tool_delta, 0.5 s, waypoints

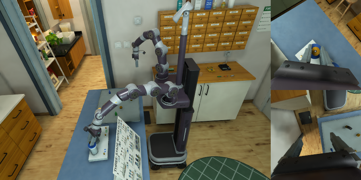R -35 815 1607, 0 100 0, 3 0 -100, 94. L -378 951 700, -38 85 -36, -69 0 73, 29. Base. Camera 1111, -4 59 81, 100 6 0

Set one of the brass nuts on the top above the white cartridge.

R500500500 L499500502500500500515 B500500500
